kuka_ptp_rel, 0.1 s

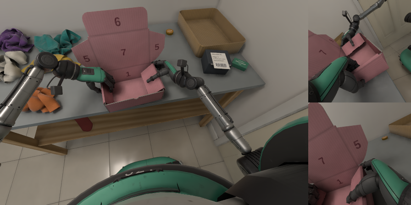R joints 7 22 -13 103 55 -31 38, 542 -95 840, 26 86 -43, 96 -27 3, 96, tips 22 -10 123, 21 104 125, 4 106 125, -12 107 122, -28 104 102. L joints 36 36 -32 93 81 -75 -57, 483 119 824, 1 -12 -99, -11 99 -12, 21, tips 15 -31 123, 21 -66 125, 4 -66 125, -12 -69 121, -28 -66 109. Torso joints 249. Base. Camera 120 -15 1285, 49 -12 -86, -20 -98 2

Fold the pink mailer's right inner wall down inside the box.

R: PTP_REL {A1 0.00, A2 0.01, A3 0.01, A4 -0.01, A5 0.05, A6 0.01, A7 -0.04}
L: PTP_REL {A1 0.05, A2 0.00, A3 0.02, A4 -0.01, A5 0.01, A6 -0.06, A7 0.02}
L: GRIP(5.6)
L: SET_ring({ring_x 0.0, ring_y 1.2, ring_z 0.0})
